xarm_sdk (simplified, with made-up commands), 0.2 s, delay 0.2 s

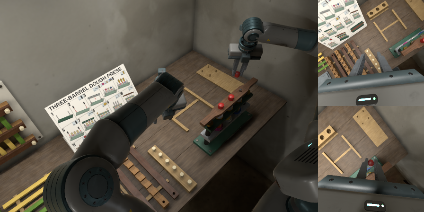R 533 -451 258, 15 -15 -98, -74 -67 -1, 22. L 543 10 314, 33 -16 -93, -43 -90 0, 47. Base. Camera 113 351 997, 53 -41 -75, -66 -75 -6
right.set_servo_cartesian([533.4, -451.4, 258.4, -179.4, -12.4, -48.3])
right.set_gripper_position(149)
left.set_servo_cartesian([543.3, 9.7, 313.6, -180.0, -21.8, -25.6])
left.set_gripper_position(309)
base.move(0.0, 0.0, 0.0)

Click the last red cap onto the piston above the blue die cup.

right.set_servo_cartesian([467.3, -393.0, 263.6, -180.0, -11.4, -44.4])
right.set_gripper_position(0)
left.set_servo_cartesian([543.2, 9.9, 313.7, -180.0, -21.8, -25.6])
